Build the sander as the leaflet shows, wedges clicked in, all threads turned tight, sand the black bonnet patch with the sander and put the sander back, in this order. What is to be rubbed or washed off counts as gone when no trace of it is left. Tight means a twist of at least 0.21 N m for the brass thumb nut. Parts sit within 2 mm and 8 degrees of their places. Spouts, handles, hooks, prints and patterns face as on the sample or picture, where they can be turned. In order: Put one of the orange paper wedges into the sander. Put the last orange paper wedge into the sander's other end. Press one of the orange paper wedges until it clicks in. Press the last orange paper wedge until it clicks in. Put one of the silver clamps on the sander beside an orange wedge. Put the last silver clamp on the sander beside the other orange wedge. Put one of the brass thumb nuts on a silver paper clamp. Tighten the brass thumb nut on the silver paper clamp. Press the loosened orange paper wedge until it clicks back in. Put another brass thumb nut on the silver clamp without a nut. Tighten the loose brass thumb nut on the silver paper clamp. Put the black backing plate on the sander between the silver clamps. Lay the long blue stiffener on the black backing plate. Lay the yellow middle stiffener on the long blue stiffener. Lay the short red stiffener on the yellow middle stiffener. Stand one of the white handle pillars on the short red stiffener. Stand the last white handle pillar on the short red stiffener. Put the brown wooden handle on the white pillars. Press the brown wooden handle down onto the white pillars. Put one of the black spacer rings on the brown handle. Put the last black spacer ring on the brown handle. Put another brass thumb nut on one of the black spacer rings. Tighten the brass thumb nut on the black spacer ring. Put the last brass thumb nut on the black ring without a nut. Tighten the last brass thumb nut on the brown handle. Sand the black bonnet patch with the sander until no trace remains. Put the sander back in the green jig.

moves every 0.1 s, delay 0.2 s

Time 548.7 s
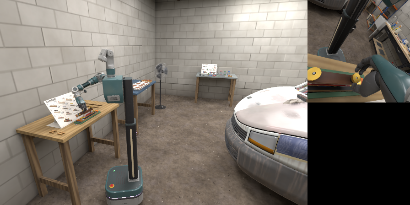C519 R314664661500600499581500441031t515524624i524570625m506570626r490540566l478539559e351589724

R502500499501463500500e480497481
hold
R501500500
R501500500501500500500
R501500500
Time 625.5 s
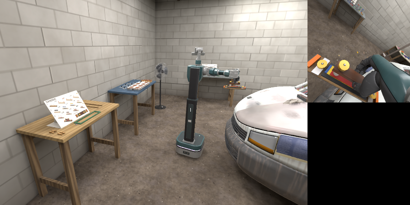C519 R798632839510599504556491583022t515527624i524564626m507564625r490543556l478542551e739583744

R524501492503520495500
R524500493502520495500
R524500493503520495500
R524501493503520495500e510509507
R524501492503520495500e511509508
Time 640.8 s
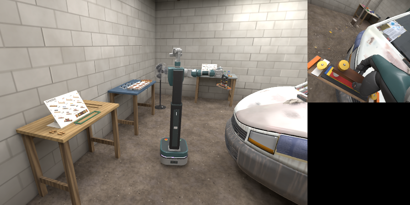C519 R756630845506600504598494519022t515527624i524564626m506564625r490543556l478542551e698583760

B446544549
B449542546
B452539543
B457536540
B461532536
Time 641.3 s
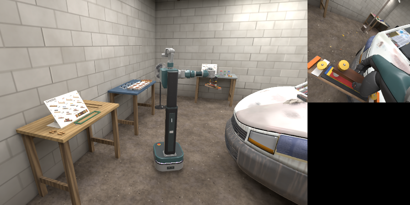C519 R718630848505600505593494535022t515527624i524564626m506564625r490543556l478542551e675583755

B466528531
B472524526
B478519520
B484514515
B489509510
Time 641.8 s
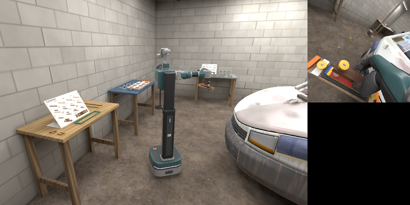C519 R694630846504600506589494545022t515527624i524564626m506564626r490543556l478542551e661583748

B495505505
B498504502
B499506502
B496512505
Rt502531488m500485493 B494518508
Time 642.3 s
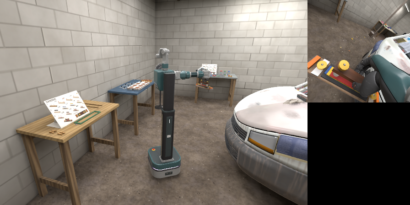C519 R688630846504600506588494548022t515527624i524564626m506564625r490543556l478542551e657583746

B492524510
B490529512
B488534514
B487538517
B486543519
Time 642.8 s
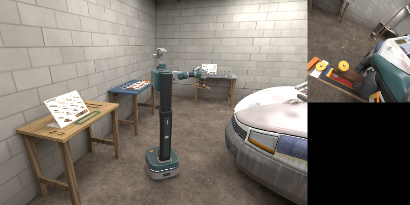C519 R674630844504600506586494550022t514527624i524563626m506564625r490543556l478542551e648583744

B484547521
B482551522
B481555523
B480559525
B479563527
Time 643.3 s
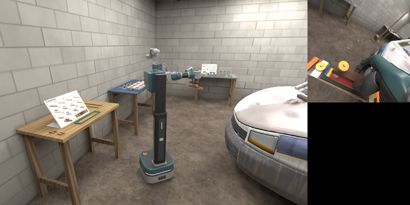C519 R646630840503600506582494556022t514527624i524563626m506564625r490543556l478542551e627583738

Rt505531488i497483494 B477565529
B476568529
B475570530
B475573531
B474574532
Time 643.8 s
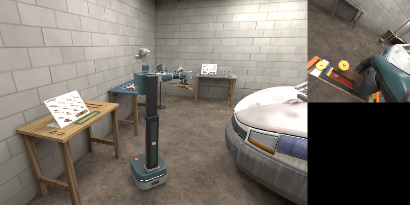C519 R606630830503600506577494564022t515527624i524564626m506564625r490543556l478542551e598583727

B473575532
B473576533
B473576533
B473577533
B473576533
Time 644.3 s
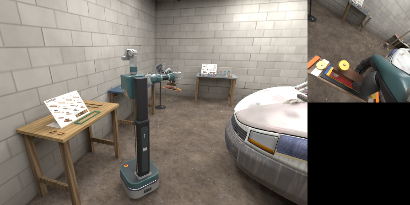C519 R561630813502600507569494572022t515527624i524564626m506564625r490543556l478542551e565583711

B473576533
B474574532
B474573531
B475571530
B475569530
